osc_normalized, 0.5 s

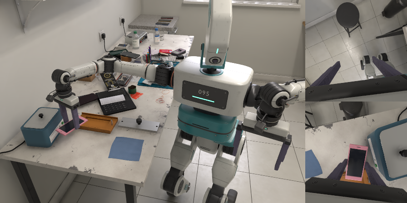R 405 -572 91, 0 -1 -100, -10 -100 1, 71. L 350 267 211, 0 0 -100, 0 -100 0, 128. Base. Camera 1065 264 854, -73 -41 -54, -49 87 -1

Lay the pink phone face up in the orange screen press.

[-0.258, 0.042, -0.001, 0.011, 0.000, -0.583, 0.12, 0.000, 0.000, 0.000, 0.000, 0.000, 0.000, -1.00, 0.000, 0.000, 0.000]
